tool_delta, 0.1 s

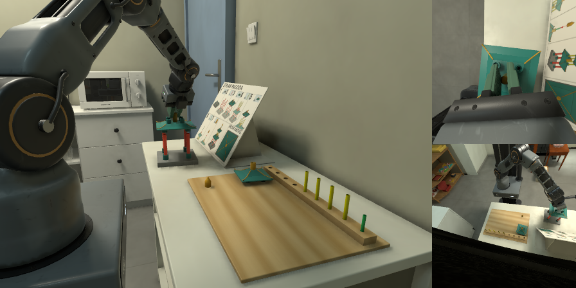R -149 143 946, -29 80 52, 87 -1 49, 15. Base. Camera 320, 0 27 96, 100 0 0

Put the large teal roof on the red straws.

R498500502500500500485 B500500500
